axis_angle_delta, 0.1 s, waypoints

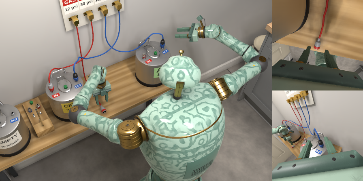R 560 -336 349, 70 65 -30, 68 -73 -2, 44. L 528 189 83, -18 8 -98, -4 -100 -7, 47. Base. Camera -499 566 1591, 52 -31 -79, -50 -86 1

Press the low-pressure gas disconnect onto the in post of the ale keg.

right position: 0.0 0.0 0.0; rotation: -0.68 -0.16 -0.72 0.2
left position: -0.1 0.0 0.0; rotation: -0.71 -0.70 0.10 0.3
base: 0.0 0.0 -0.1
